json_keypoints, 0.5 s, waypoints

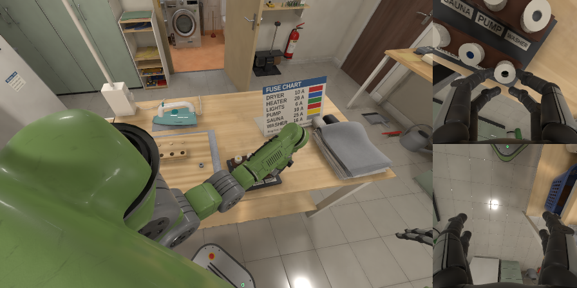R 468 -414 205, 0 1 -100, 58 81 1, 126, tips 18 -74 147, 18 74 147, -18 74 147, -18 -74 147. L 554 59 73, -1 0 -100, 97 -24 -1, 31, tips 18 23 146, 18 -24 147, -18 -14 144, -18 15 145. Base. Head 37 53. Camera 93 43 776, 48 37 -80, 60 -80 0
{"right": {"points": [467.8, -414.8, 324.6, 425.5, -473.2, 204.1, 510.8, -354.6, 205.2], "thumb": [18.4, -73.9, 146.7], "index": [18.4, 73.7, 146.7], "middle": [-18.4, 73.7, 146.7], "ring": [-18.4, -73.7, 146.7]}, "left": {"points": [554.3, 58.9, 193.0, 578.2, 53.1, 72.8, 529.1, 65.2, 73.1], "thumb": [18.3, 22.9, 146.5], "index": [18.4, -23.6, 147.0], "middle": [-18.4, -14.2, 144.0], "ring": [-18.4, 14.8, 144.8]}, "base": [0.0, 0.0, 0.000], "head": [0.648, 0.920]}

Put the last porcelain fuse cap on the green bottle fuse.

{"right": {"points": [468.2, -414.5, 324.6, 425.9, -472.9, 204.1, 511.2, -354.3, 205.2], "ring": [-18.4, -73.6, 146.7]}, "left": {"points": [553.3, 59.8, 193.1, 578.3, 51.7, 73.1, 527.9, 67.0, 73.2], "thumb": [18.3, 24.7, 146.7], "index": [18.4, -24.8, 146.8], "middle": [-18.4, -14.7, 144.0], "ring": [-18.4, 14.6, 143.9]}, "base": [-0.1, 0.0, 0.000], "head": [0.647, 0.920]}
